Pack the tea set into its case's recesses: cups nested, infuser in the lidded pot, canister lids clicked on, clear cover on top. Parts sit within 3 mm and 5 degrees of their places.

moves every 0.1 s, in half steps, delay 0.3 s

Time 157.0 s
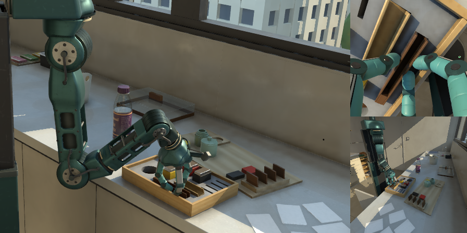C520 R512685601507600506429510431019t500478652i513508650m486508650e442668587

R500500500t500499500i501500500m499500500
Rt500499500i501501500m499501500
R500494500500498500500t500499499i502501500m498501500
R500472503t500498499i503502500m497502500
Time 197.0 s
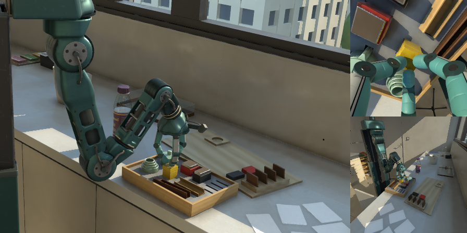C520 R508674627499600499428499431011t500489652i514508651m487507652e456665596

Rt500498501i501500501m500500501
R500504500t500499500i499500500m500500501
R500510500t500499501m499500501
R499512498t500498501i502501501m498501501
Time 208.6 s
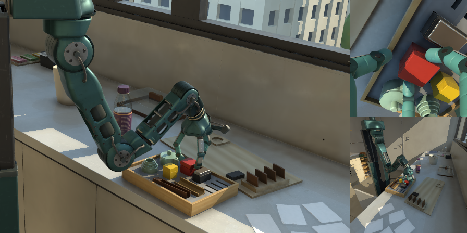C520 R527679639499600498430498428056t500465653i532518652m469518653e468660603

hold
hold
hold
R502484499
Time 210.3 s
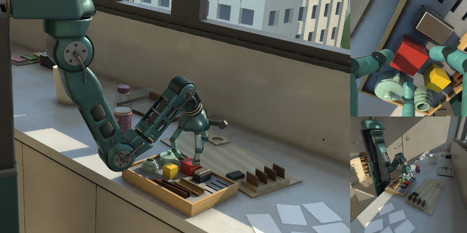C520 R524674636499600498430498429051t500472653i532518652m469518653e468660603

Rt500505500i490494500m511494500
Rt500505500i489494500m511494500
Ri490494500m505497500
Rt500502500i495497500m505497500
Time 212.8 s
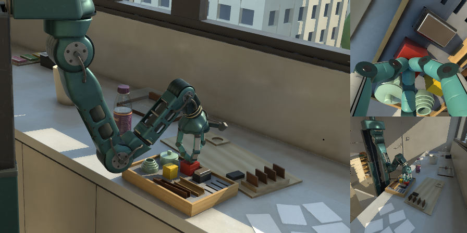C520 R524676636500600499430499428000t500491651i507504651m493504651e467661602

R504448502498500501500
R504462502
R501486502t500499500
hold
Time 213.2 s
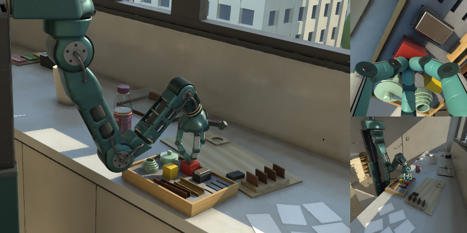C520 R524672636499600499430499429006t500489652i509505652m490506652e471659604

hold
R522504505500502500500t500497500i503502500m497502500
R550508511502506499500t500491500i508505500m492504500
R575512516502510499500t500486500i513507500m488507500
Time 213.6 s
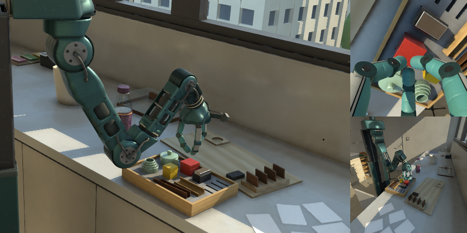C520 R524669637499600498430498429008t500488653i510506653m490506652e472658605

R592514521502512499500t500483500i515509500m485509500
R600514522502512499500t500483500i515509500m485509500
R601514523502512499500t500489500
R595512521500512497500
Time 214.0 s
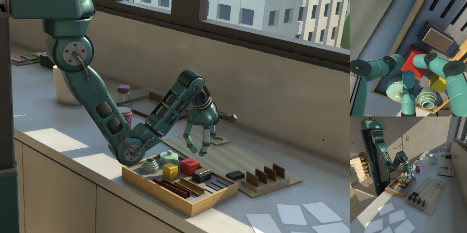C520 R533670639499600499427498431022t500480653i516509653m484509652e477656606

R585512519502510496500
R568510514502508496500
R549506509
R525502505
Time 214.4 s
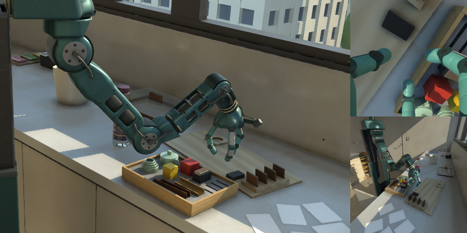C520 R556673644499600499421498439055t500464653i531518653m469518652e491645610

hold
hold
hold
R501534502500502500500t500503500i497498500m502499500
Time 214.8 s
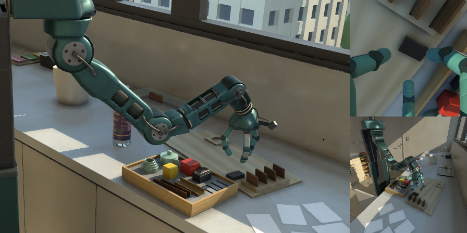C520 R565675646500600500420500441056t500464653i531518653m469518652e494641611

R501566502t500503499i497498499m503498499
R500576500t500507498i491495498m509495498
R500560500t500501500i499499500m501500500
R500540500t500505499i494496499m506497499
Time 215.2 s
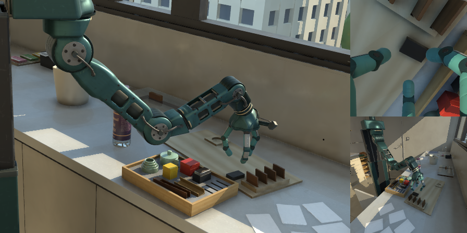C520 R565679646500600500419500441054t500465653i530517653m469518652e493643611

R500524500t500499501i503502501m498501501
R500510500
hold
R500500500
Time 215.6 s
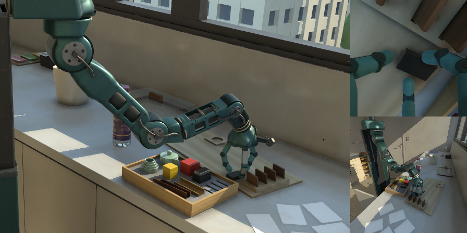C520 R565690646500600500419500441043t500469652i525514652m474515651e491645610

Rt500499500
Rt500503500i498499500m502499500
Rt500505500i496498500m504498500
hold
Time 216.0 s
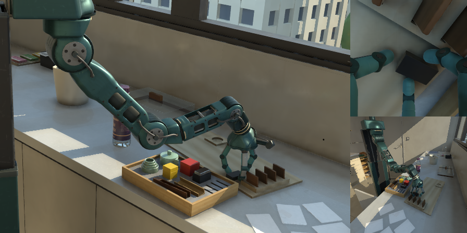C520 R565691646500600500419500441048t500468652i528516652m473516652e491645610

Rt500505500i496498500m504498500
Rt500504500i496498500m504498500
Rt500501500i499500500m501500500
Rt500503499i495497498m504497498
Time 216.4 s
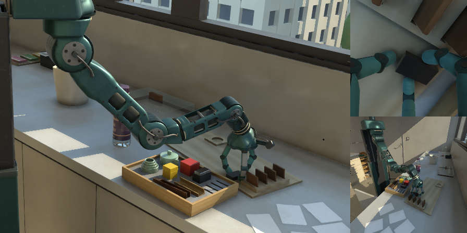C520 R565691646500600500419500441041t500472652i525515652m475514652e491645610

Rt500507497i490494496m510494496
Rt500512495i484491493m516491493
Ri485491493m515491493
Rt500507497
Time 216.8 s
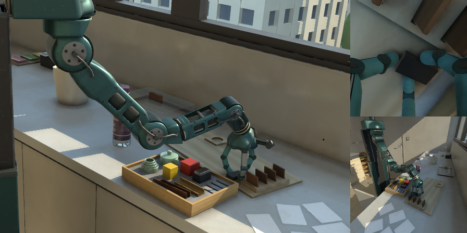C520 R565691646500600500419500441035t500476652i523513652m478513652e491645610

hold
hold
R496474498
R488450492500498500500i485492493
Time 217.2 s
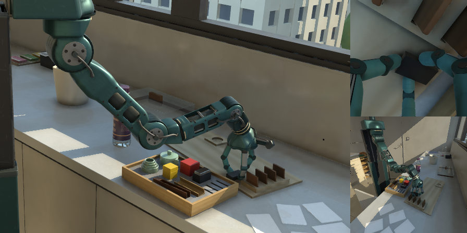C520 R565691646500600500419500441030t500480650i522513652m479512652e491645610

R463438476500494500500
R437440461500490500500
R421446451500490500500
R417454446498488501500
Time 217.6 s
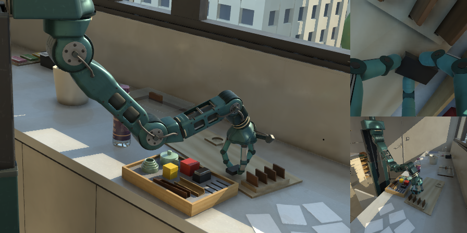C520 R562683644500600500420500440030t500480650i522513652m479512652e490646609

R417468446500488503500
R424482451500490503500
R439492460500492503500
R454496473498494501500
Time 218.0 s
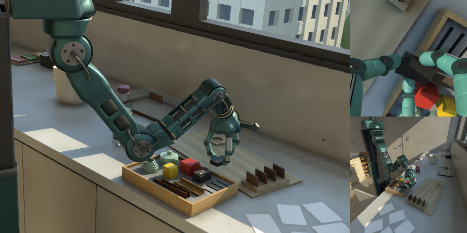C520 R545673633501600501425501433030t500480650i522513652m479512652e481654603

R476498486
R492500494
R502500499500500503500
Ri484492493m515493493
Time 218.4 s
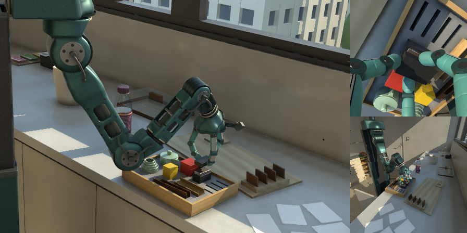C520 R535671627501600500428501430030t500480650i522513652m479512652e475658600

R500500500i484492493m515493493
Ri484493493m515493493
Ri484493493m516493493
Ri484493493m516493493
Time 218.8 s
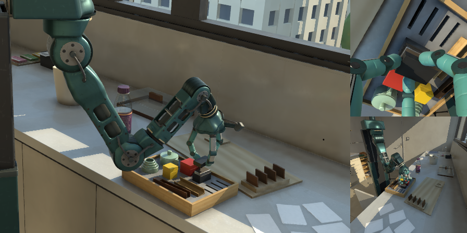C520 R535671627500600500428500430030t500480650i522513652m479512651e476658600

Rt500506498i484493493m516493493
R499500498i484493493m516493493
Ri484493493m516493493
Ri484493493m516493493
Rt500505497i485493493m515493493
R500502500i485494493m515494493
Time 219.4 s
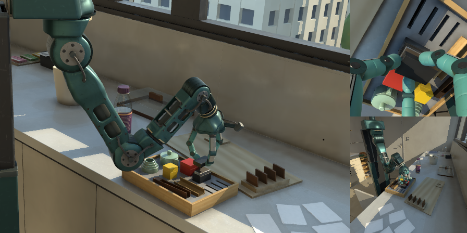C520 R535671627500600500428500430030t500480651i522513652m479512651e475658599

R501508502498498501500t500505498i485494494m515494494
R500512503i485493493m515494493
R498512501498496501500t500506498i484493493m516493493
R500512500i484493493m516493493
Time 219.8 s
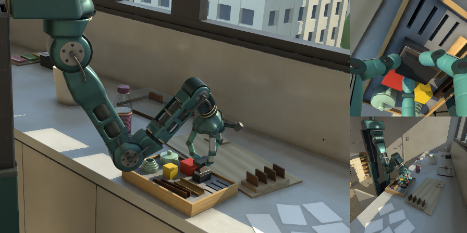C520 R535672627500600500428500430030t500480650i522513652m479512651e475658599

R500512500500498500500i484493493m516493493
R500510500500498500500i484493493m516493493
R500510500i484493493m516494493
R500512500498498501500i484493493m516494493
